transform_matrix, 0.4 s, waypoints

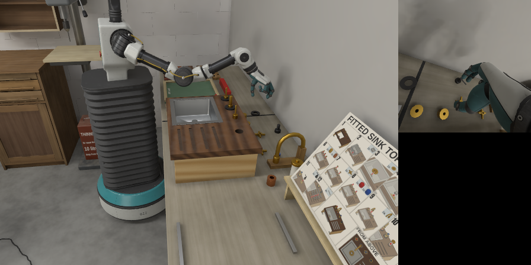R 649 -491 185, -1 0 -100, 87 -49 -1, 58, tips 15 10 124, 24 84 126, 7 83 125, -10 40 66, -22 39 60. Base. Camera -60 -1636 786, 27 80 -54, 95 -31 1
matrix: 0.488 0.873 -0.006 0.649 0.873 -0.488 0.000 -0.491 -0.003 -0.005 -1.000 0.185; gripper: 0.058; thumb: 0.015 0.010 0.124; index: 0.024 0.084 0.126; middle: 0.007 0.083 0.125; ring: -0.010 0.040 0.066; little: -0.022 0.039 0.060
base: 0.000 0.000 0.000

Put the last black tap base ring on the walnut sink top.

matrix: 0.488 0.873 -0.006 0.649 0.873 -0.488 -0.002 -0.489 -0.005 -0.004 -1.000 0.186; gripper: 0.059; little: -0.021 0.039 0.060
base: 0.016 0.034 -0.010
